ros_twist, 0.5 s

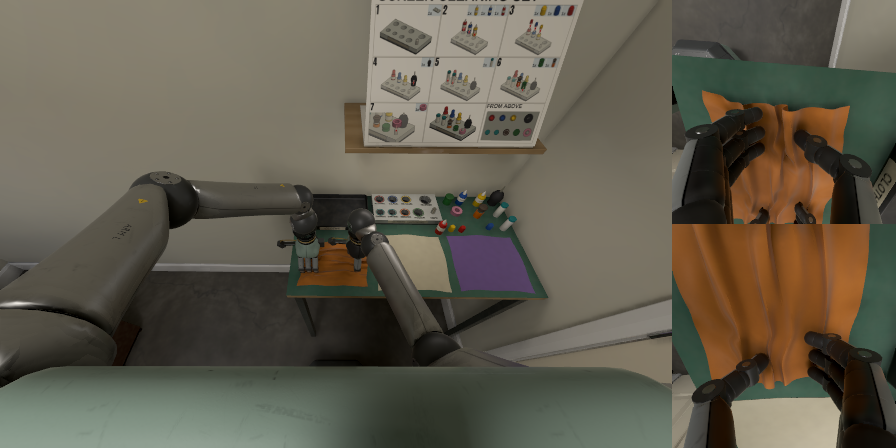R 520 -71 17, 2 -1 -100, 100 -1 2, 45, tips 0 -27 143, 23 31 146, 0 36 146, -23 35 146. L 518 92 17, -2 0 -100, 100 -1 -2, 32, tips 0 20 141, 23 -32 146, 0 -29 146, -23 -29 146. Base. Head 0 54. Camera 128 0 786, 58 0 -81, 0 -100 0

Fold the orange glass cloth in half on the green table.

right_twist: {linear: {x: 0.000, y: 0.000, z: 0.000}, angular: {x: 0.00, y: 0.00, z: 0.00}}
right_gripper: {position: 0.042}
right_thumb: {thumb_x: 0.000, thumb_y: -0.006, thumb_z: 0.004}
right_index: {index_x: 0.000, index_y: 0.000, index_z: 0.000}
right_middle: {middle_x: 0.000, middle_y: 0.000, middle_z: 0.000}
right_ring: {ring_x: 0.000, ring_y: 0.000, ring_z: 0.000}
left_twist: {linear: {x: 0.000, y: 0.000, z: 0.000}, angular: {x: 0.00, y: 0.00, z: 0.00}}
left_gripper: {position: 0.035}
left_thumb: {thumb_x: 0.000, thumb_y: 0.009, thumb_z: 0.003}
left_index: {index_x: 0.000, index_y: 0.000, index_z: 0.000}
left_middle: {middle_x: 0.000, middle_y: 0.000, middle_z: 0.002}
left_ring: {ring_x: 0.000, ring_y: 0.002, ring_z: 0.003}
cmd_vel: {linear: {x: 0.000, y: 0.000}, angular: {z: 0.000}}
head: {pan: 0.00, tilt: 0.00}
